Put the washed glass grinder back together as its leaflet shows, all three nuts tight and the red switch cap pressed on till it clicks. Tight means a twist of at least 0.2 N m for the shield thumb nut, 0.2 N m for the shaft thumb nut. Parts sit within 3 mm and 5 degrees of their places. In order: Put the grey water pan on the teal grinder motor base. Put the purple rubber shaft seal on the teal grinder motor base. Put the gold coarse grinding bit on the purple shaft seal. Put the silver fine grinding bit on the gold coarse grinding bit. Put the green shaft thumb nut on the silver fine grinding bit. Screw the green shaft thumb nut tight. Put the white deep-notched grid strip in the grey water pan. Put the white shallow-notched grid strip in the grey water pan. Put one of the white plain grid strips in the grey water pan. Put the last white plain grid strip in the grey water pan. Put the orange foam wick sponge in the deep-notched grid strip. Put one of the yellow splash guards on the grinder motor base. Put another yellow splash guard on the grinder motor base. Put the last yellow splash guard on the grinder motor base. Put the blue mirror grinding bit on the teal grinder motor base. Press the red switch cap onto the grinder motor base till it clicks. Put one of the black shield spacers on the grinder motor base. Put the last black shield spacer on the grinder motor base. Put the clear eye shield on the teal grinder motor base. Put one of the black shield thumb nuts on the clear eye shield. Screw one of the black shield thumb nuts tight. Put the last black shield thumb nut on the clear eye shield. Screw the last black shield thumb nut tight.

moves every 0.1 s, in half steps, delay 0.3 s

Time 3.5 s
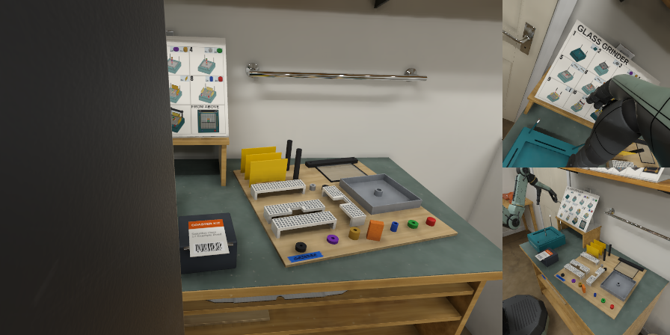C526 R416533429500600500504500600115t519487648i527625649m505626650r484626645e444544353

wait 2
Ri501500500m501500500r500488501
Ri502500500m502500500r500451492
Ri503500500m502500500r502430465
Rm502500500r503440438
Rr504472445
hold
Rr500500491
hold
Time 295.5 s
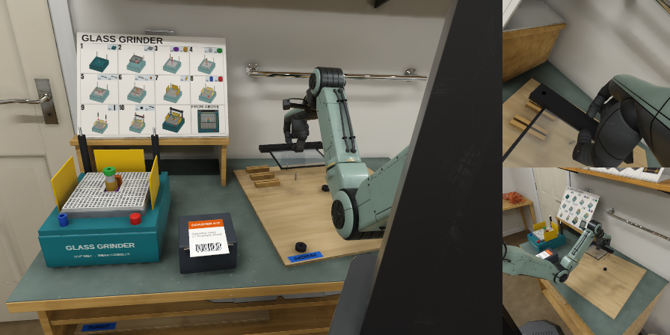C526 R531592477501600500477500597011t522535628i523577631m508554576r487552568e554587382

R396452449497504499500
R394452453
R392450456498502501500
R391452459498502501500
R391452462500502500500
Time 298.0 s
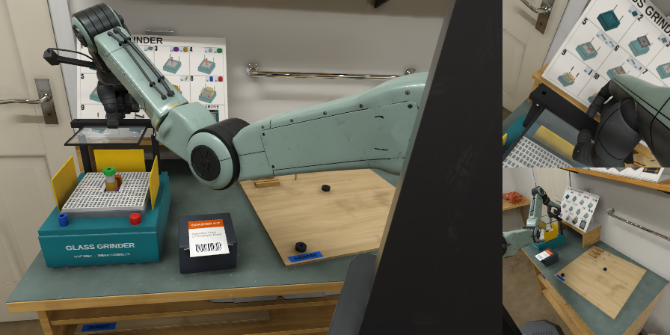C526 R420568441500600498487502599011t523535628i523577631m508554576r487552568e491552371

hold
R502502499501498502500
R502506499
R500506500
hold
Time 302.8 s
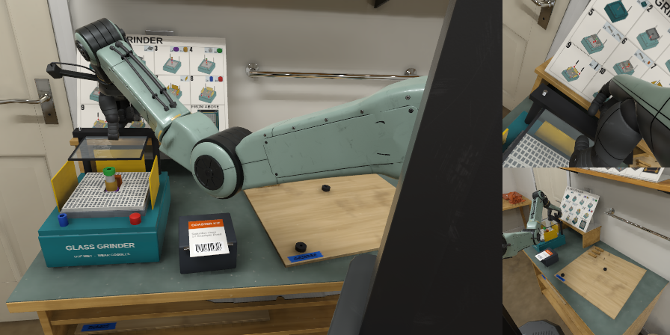C526 R420574441500600499486501599025t522526629i522585630m508554584r487549576e493555370

R524430501501496502500
R552444502505490504500t500503499i500497499m500500499r500500499
R570462501508488504500t499500500i500499500m500500501r500500501
R582488504508486504500t500503500i500497500m500499499r500500499
R588516502508484504500t500500501i500501501m500500501r500500501
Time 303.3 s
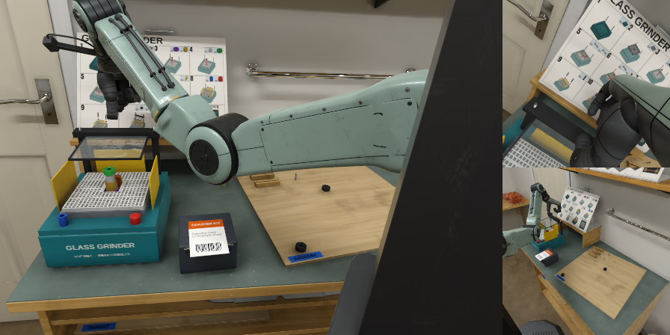C526 R422560441499600500485500599022t522527628i523585630m508553589r487549579e491551372

R595532502508482504500m500500501
R605540500508480504500t500499500
R614544494509480503500
R617546488509478503500
R615546481507478500500
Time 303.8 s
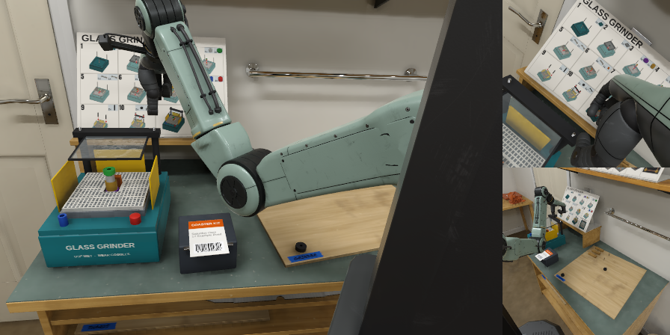C526 R447559442492599509469489594020t522529629i523584630m508553589r487549580e510573372

R613548475506478498500
R609548469503478498500
R606546461502478496500
R604546455501478494500
R602548447498476494500
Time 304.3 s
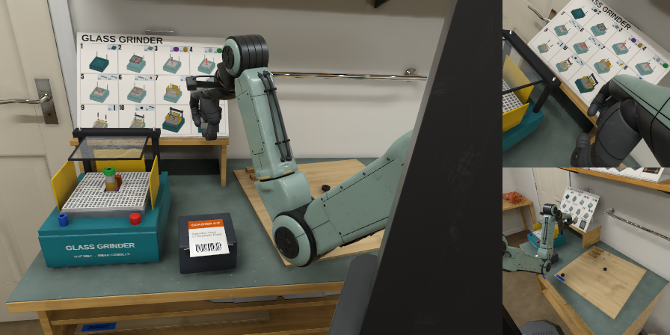C526 R478572437487598515450480585020t522529628i523584630m508553590r487549580e536593365

R598546442497476492500
R592544436494478492500
R589544431493478493500
R586544426492478491500
R582548424489480491500
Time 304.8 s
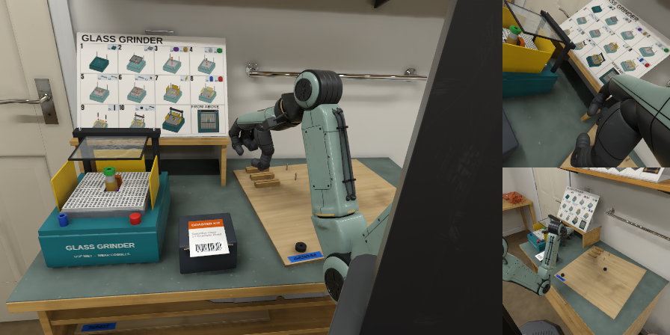C526 R506584424489598514432482572020t522529628i523584630m508553590r487549580e556604351

R577556428489480491500
R566564437490482492500
R547568455494488494500
R529568471495492496500
R514558486
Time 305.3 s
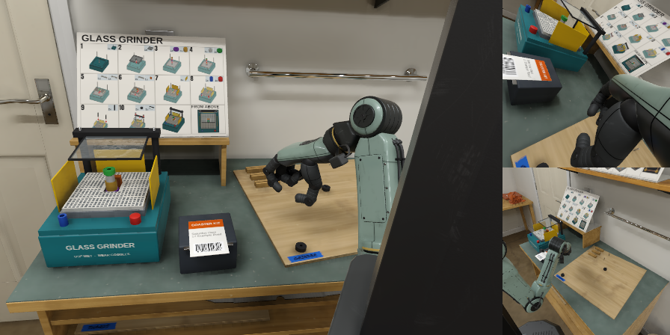C526 R529597404494600506419491558020t522529628i523584630m508553590r487549580e567609331

R504540495
R499520498
hold
hold
R501514502
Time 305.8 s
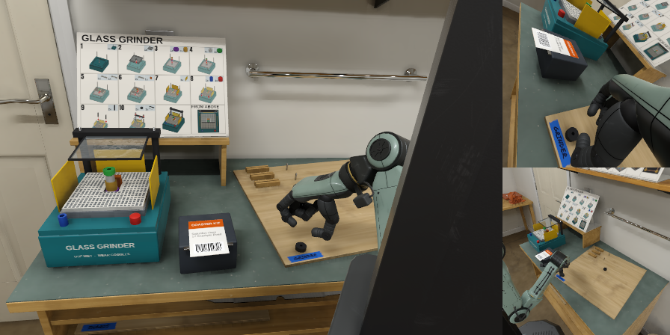C526 R534612398495600503416494554020t522529628i523584630m508553590r487549580e568610317

R501532502
R502540499499500498500
R502540499
R500536500
R500530500t500501500i500498500
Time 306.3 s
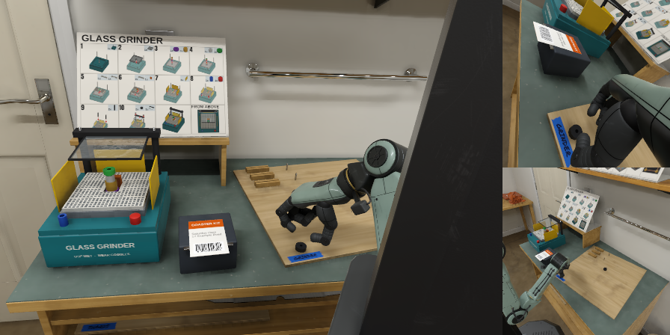C526 R535617398496600503416495554020t522529628i523584630m508553590r487549580e568610314

R500516500t500505500i500495500
hold
Ri501495500
Ri501495500
Rt500501500i501495500
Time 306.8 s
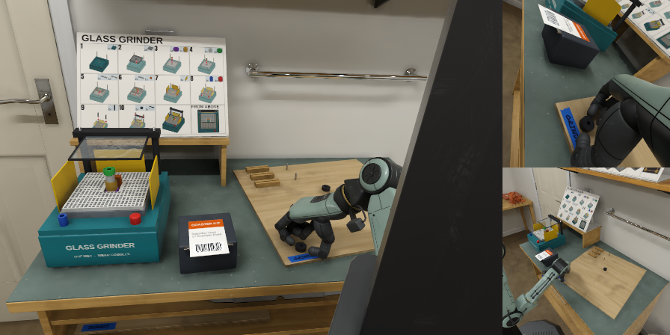C526 R535624399496600503416495554016t522531629i523581631m508553590r487549580e568609310

Rt500502500i500495500
Rt500499499i500499499
Rt500503499i500496498m500500497r500500498
Rt501506497i501494496m500499496r500500496
Rt501508498i501493497
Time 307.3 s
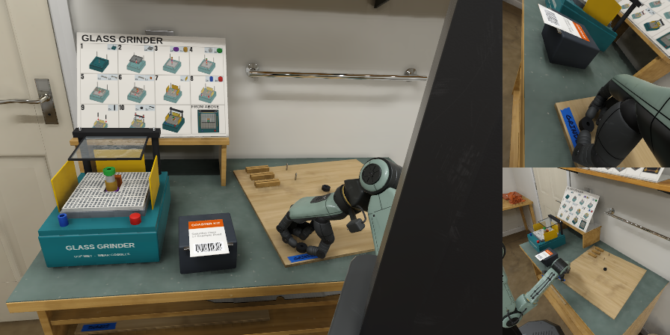C526 R535624398496600503416495554011t522534629i524575631m508553590r487549580e568609310

Rt501509497i502492497m500500496r500500497
Rm500500496r500500497
R500498500i501492497m500500496r500500497
R500482500i501491497m500500496r500500497
R498462501m500500496r500501497
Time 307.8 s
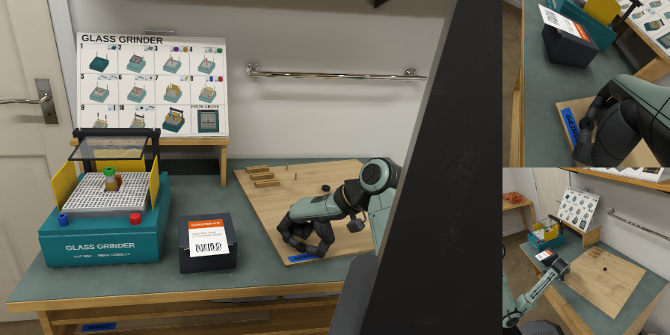C526 R535624398496600503416495554008t523536628i524574630m508552584r487549575e568609310

R494440502501498502500
R486422504501496502500m500500497r500501497
R466410510501494502500
R446408516502494503500m500501498r500501497
R426416523506492506500
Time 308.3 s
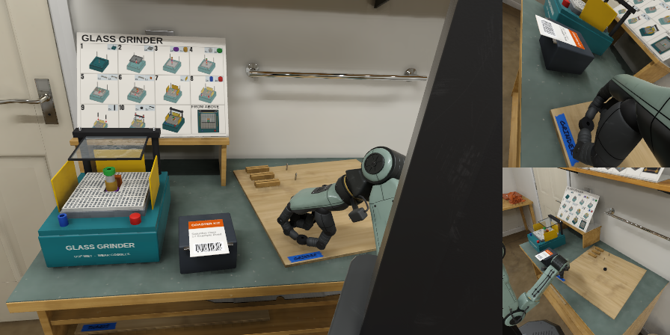C526 R534614399496600504415494553008t523536628i524574631m508552579r487550571e568610319

R412430527507490507500
R400446530507488507500
R393458530510488508500
R391464531508490509500
R390464532507490507500
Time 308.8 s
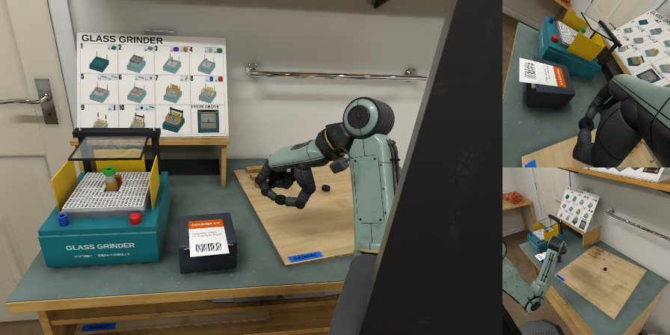C526 R518593403492599508412490547008t523536628i524574631m508553576r487551568e563608340

R391464534506488506500
R391464534506488506500
R391464534503488505500
R391464534503488505500
R389464535502488503500
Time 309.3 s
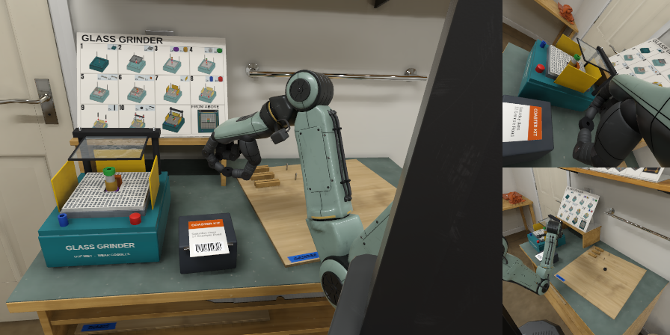C526 R484581413486598513408482535008t523536628i524574631m508553576r487551567e544599359

R389464535501488502500
R389464535500488500500
R391466534499490498500
R393466535499490498500
R398466534498490497500
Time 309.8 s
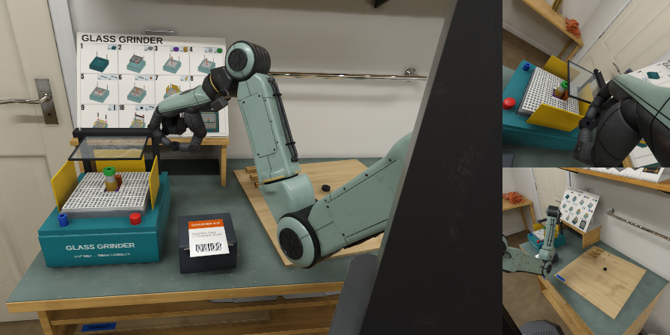C526 R453571422484598512405482524008t523536628i524574631m508553576r487551567e525584372

R407470530498490497500
R419474527498490497500
R424476524498492497500
R433482523498494497500
R441490520499494498500
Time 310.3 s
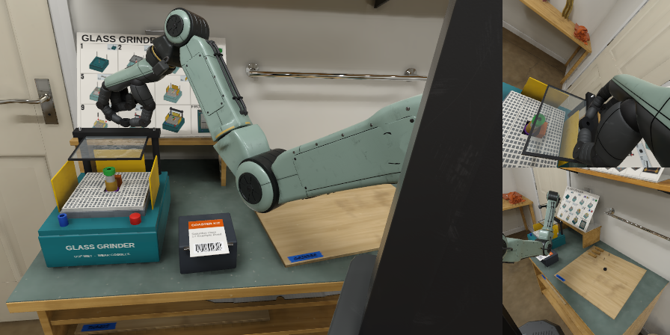C526 R425562430489599506402488514008t523536628i524574631m508553576r487551567e507562381

R446496519499494498500
R448496520499496498500
R454506518499496498500
R461520514499496498500
R466528513499496498500
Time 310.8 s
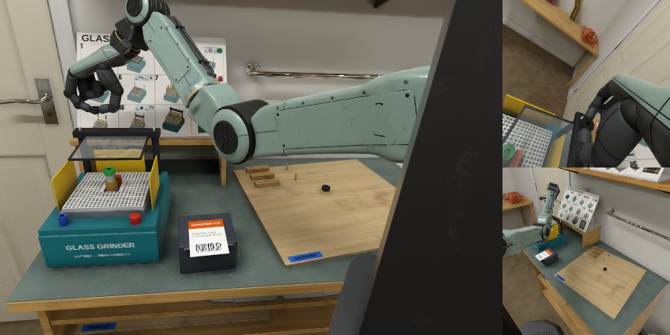C526 R408558435493600502401493508008t523536628i524574631m508553576r487551567e497541385

R470532513
R484536508500500500500
R495538503
R501524504501500502500
hold
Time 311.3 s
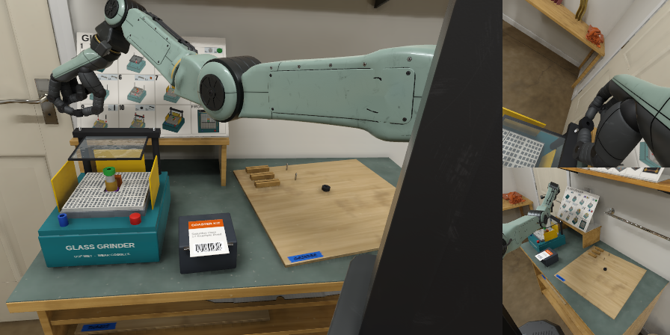C526 R398564438496600500400496505008t523536628i524574631m508553576r487551567e493528386

R501500502
hold
hold
R500502500
R500504500501500502500
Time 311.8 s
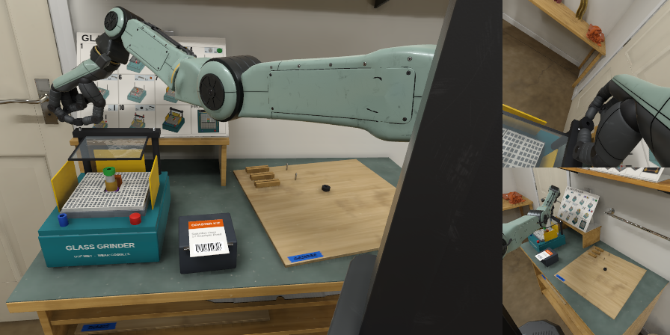C526 R397568439495600500400495505008t523536628i524574631m508553576r487551567e493529386

R500508500
R500510500
R500508500
R500506500
hold
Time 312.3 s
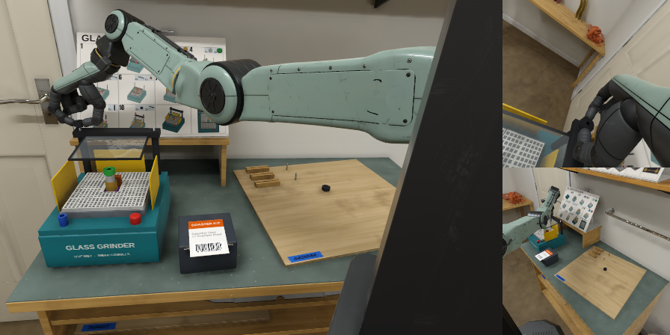C526 R397569439495600501400495505008t523536628i524574631m508553576r487551567e494531386

hold
Rt500507497i502491495m500501499r500501500
hold
R502500499500504500500
R502500499500520500500
R502500499500532500500
R502500499500536500500
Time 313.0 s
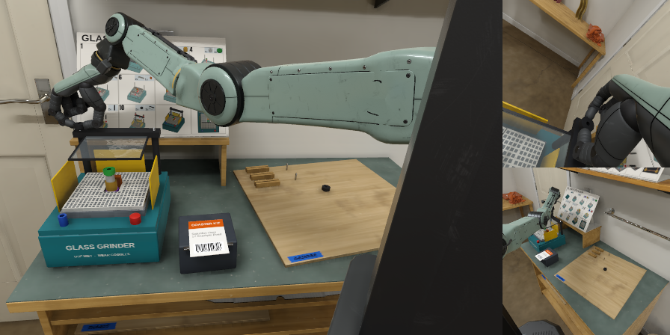C526 R397570439494600501400494505009t523536628i525574630m508554576r487552567e494532386

R502500499500538500500
R502500499500538500500
R502500499500538500500
R502498499500536500500
R502498499502536499500
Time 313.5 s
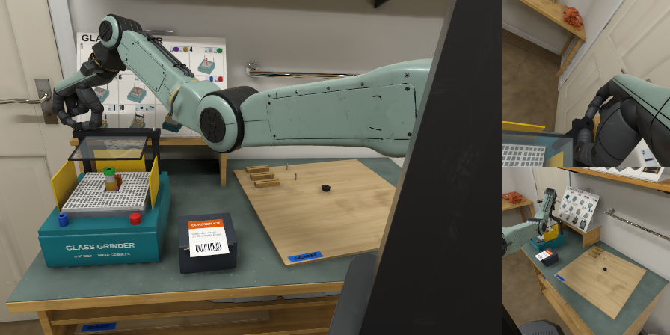C526 R398570439495600502407494536009t522536628i525574630m508554576r487552567e493544380

R502500499502538499500
R502498499500538500500
R501498497500536500500
R501500497502532499500t500505498i500494497
R502498499502518499500t500501500i500498500
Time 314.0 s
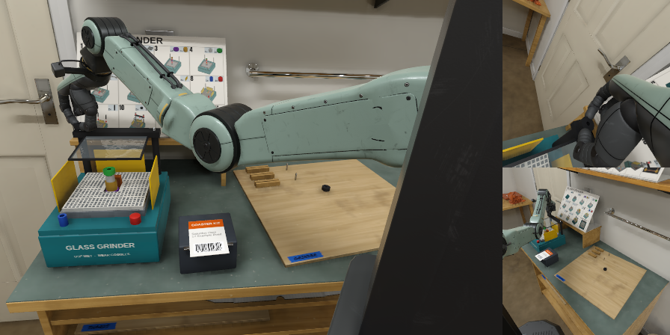C526 R398570439495600503426494567009t522536628i525574630m508554576r487552567e491548374

Rt500499500i501500500
Ri501500500
Rt500499499i500500499
Rt500499499i500501499
Rt500495501i499504499
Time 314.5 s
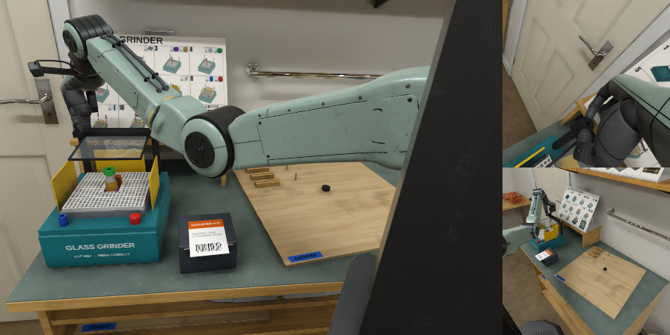C526 R398570439496600505439494579010t522535629i525576631m508554576r487552567e489547371

Rt500493500i499507499m500499505r500498504
Rt500495501i498506500m500498509r500499506
R500500500t500499500i499503500m500499510r500499506
Rt500502500m500500507r500499507
Rm500500505
